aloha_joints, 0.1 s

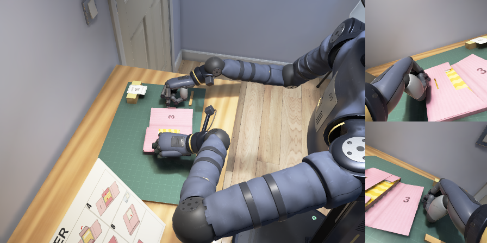R joints 21 28 -24 100 40 -46 17, 603 -124 28, 25 43 -87, 91 20 36, 0, tips 21 44 80, 18 46 124, 6 43 74, -10 40 66, -22 39 60. L joints 75 34 -109 117 3 -81 128, 549 76 44, 44 -23 -87, -88 -32 -36, 0, tips 21 -44 80, 17 -47 124, 6 -44 75, -10 -40 66, -23 -38 60. Torso joints 688. Base. Camera 269 675 872, 22 -64 -73, -95 -32 -1
[1.316, 0.596, -1.895, 2.040, 0.053, -1.408, 2.235, 0.00, 0.021, -0.044, 0.080, 0.017, -0.047, 0.124, 0.006, -0.044, 0.075, -0.010, -0.040, 0.066, -0.023, -0.038, 0.060, 0.369, 0.482, -0.425, 1.749, 0.699, -0.802, 0.299, 0.00, 0.021, 0.044, 0.080, 0.018, 0.046, 0.124, 0.006, 0.043, 0.074, -0.010, 0.040, 0.066, -0.022, 0.039, 0.060, 0.688, 0.000, 0.000, 0.000]

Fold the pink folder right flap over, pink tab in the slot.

[1.310, 0.595, -1.899, 2.029, 0.056, -1.400, 2.236, 0.00, 0.021, -0.044, 0.080, 0.017, -0.047, 0.124, 0.006, -0.044, 0.074, -0.010, -0.040, 0.066, -0.022, -0.039, 0.060, 0.366, 0.462, -0.433, 1.748, 0.671, -0.804, 0.310, 0.00, 0.021, 0.044, 0.081, 0.018, 0.048, 0.125, 0.006, 0.043, 0.074, -0.010, 0.040, 0.066, -0.022, 0.039, 0.060, 0.688, 0.000, 0.000, 0.000]
